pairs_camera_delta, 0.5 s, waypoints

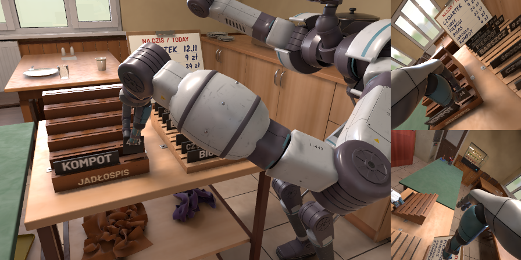R -156 -495 929, -1 91 42, -95 12 -28, 119, tips 21 -14 152, 30 130 154, 6 130 155. L -167 15 765, -21 86 46, 38 50 -78, 0, tips 21 -47 153, 34 -67 154, 9 -67 154. Base. Camera 454, 1 -91 -42

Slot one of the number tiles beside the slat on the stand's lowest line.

R: position x=+0 y=+0 z=+0 thumb thumb_x=+0 thumb_y=+0 thumb_z=+0 | L: position x=+1 y=+4 z=+1 rotation rx=-0.2 ry=+0.2 rz=+0.6 thumb thumb_x=+2 thumb_y=-21 thumb_z=-8 index index_x=-2 index_y=+10 index_z=-4 middle middle_x=-1 middle_y=+11 middle_z=-5
